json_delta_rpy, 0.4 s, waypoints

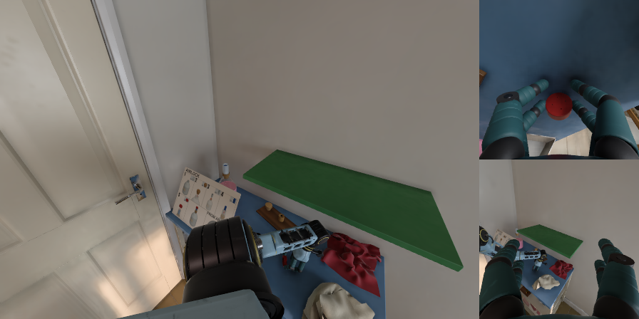R 373 -102 665, 30 95 -11, 95 -28 15, 112, tips 19 -66 131, 19 66 131, -19 66 131, -19 -66 131. L 365 453 23, -31 10 -95, -31 -95 0, 31, tips 19 23 131, 19 -23 131, -19 -27 132, -19 27 132. Base. Head 79 28. Camera 70 90 762, 16 87 -47, 98 -19 0

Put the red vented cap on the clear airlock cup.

{"right": {"position": {"x": 0.2, "y": 0.1, "z": 0.0}}, "left": {"position": {"x": -17.0, "y": 5.8, "z": 29.0}, "rotation": {"roll": -2.6, "pitch": -9.1, "yaw": 3.1}, "thumb": {"thumb_x": 0.0, "thumb_y": 0.5, "thumb_z": -0.3}, "index": {"index_x": 0.0, "index_y": -0.5, "index_z": 0.2}, "middle": {"middle_x": 0.0, "middle_y": 16.1, "middle_z": -5.0}, "ring": {"ring_x": 0.0, "ring_y": -16.0, "ring_z": -4.1}}, "base": {"forward": 0.1, "left": -0.1, "turn_left": 0.0}}
